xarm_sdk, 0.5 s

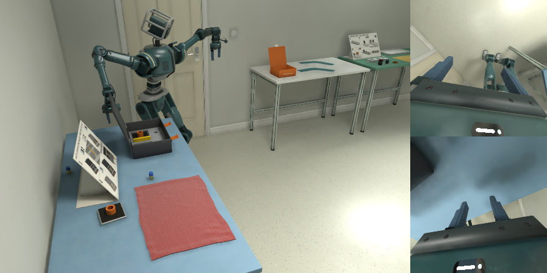R 29 -583 75, 0 3 -100, -87 -49 -1, 50. L 361 333 334, 0 0 -100, 0 -100 0, 110. Base. Camera 1504 -2018 945, -42 78 -46, 89 46 -3
right.set_servo_cartesian([29.3, -582.6, 75.1, -179.2, 1.7, -60.6])
right.set_gripper_position(385)
left.set_servo_cartesian([361.4, 333.4, 334.5, 180.0, 0.0, 0.0])
left.set_gripper_position(850)
base.move(0.0, 0.0, 0.0)

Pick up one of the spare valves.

right.set_servo_cartesian([12.9, -594.6, 69.4, -179.4, 2.9, -58.3])
left.set_servo_cartesian([361.6, 333.6, 334.3, 180.0, 0.0, 0.0])
base.move(-0.1, 0.0, 0.0)
